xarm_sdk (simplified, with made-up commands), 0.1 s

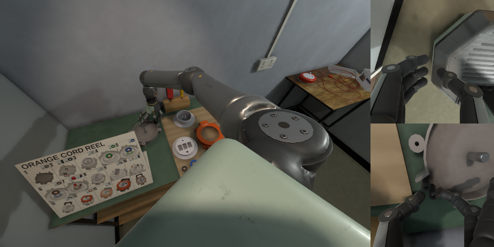R 659 -326 844, 4 7 -100, 42 90 8, 25, tips 0 -21 145, 23 95 136, 0 21 147, -23 97 134. L 121 283 435, 1 -1 -100, 1 -100 1, 13, tips 0 17 145, 23 -15 147, 0 -15 147, -23 -15 147. Base. Head -46 52. Camera 107 -54 1538, 43 -44 -79, -72 -70 0
right.set_servo_cartesian([658.8, -326.2, 844.1, 175.4, 0.5, 154.8])
right.set_gripper_position(168)
right.move_thumb(0.0, -21.3, 145.1)
right.move_index(23.0, 95.1, 135.6)
right.move_middle(0.0, 21.3, 146.6)
right.move_ring(-23.0, 96.9, 133.6)
left.set_servo_cartesian([120.7, 283.5, 435.1, 179.6, -0.3, 0.5])
left.set_gripper_position(91)
left.move_thumb(0.0, 16.5, 144.8)
left.move_index(23.0, -14.6, 146.6)
left.move_middle(0.0, -14.6, 146.6)
left.move_ring(-23.0, -14.6, 146.6)
base.move(0.0, 0.0, 0.0)
head.move(-45.7, 51.7)

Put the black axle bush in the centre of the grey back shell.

right.set_servo_cartesian([658.9, -326.0, 844.2, 175.4, 0.5, 154.8])
right.set_gripper_position(166)
right.move_thumb(0.0, -21.7, 145.0)
right.move_index(23.0, 102.0, 130.2)
right.move_middle(0.0, 20.2, 146.5)
right.move_ring(-23.0, 101.9, 129.6)
left.set_servo_cartesian([120.8, 283.5, 435.1, 179.5, -0.4, 0.5])
left.set_gripper_position(94)
left.move_thumb(0.0, 16.9, 144.9)
left.move_index(23.0, -15.4, 146.6)
left.move_middle(0.0, -15.4, 146.6)
left.move_ring(-23.0, -15.4, 146.6)
base.move(0.2, -0.1, 0.0)
